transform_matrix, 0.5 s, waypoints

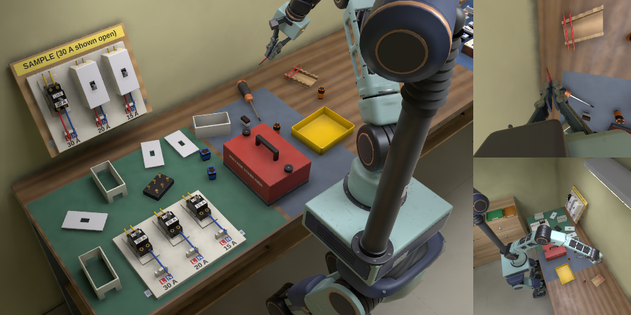R 663 -225 949, 38 12 -92, -87 -27 -40, 3. Base. Camera -398 763 1920, 55 -44 -71, -62 -79 1
matrix: 0.296 -0.874 0.385 0.663 -0.955 -0.272 0.118 -0.225 0.002 -0.402 -0.916 0.949; gripper: 0.003
base: 0.000 0.000 0.000

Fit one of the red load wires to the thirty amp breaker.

matrix: 0.576 -0.800 0.165 0.566 -0.817 -0.564 0.119 -0.049 -0.003 -0.203 -0.979 0.977; gripper: 0.000
